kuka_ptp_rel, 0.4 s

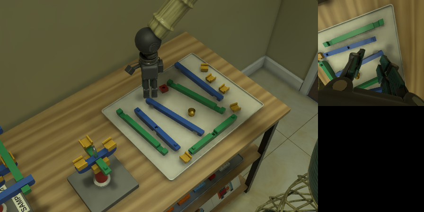R joints 121 26 32 100 -62 -47 22, 761 -181 149, 0 0 -100, 45 -89 0, 44. Torso joints 705. Base. Camera 420 650 1147, 22 -59 -78, -94 -34 0

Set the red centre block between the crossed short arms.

PTP_REL {A1 -2.04, A2 7.12, A3 -1.59, A4 -0.32, A5 -4.40, A6 0.03, A7 -18.99}
